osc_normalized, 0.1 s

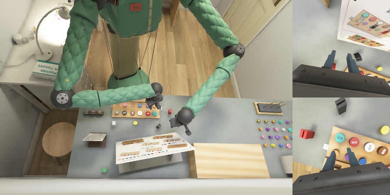R 590 -66 64, 15 1 -99, 10 -100 0, 36. L 780 -2 107, 0 0 -100, -23 -97 0, 36. Base. Camera 918 -395 1143, -34 26 -90, 41 91 10

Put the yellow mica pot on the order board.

[0.042, -0.130, 0.007, -0.004, 0.030, 0.001, 0.35, 0.000, -0.003, 0.000, 0.000, 0.000, 0.000, 0.35, 0.000, 0.000, 0.000]
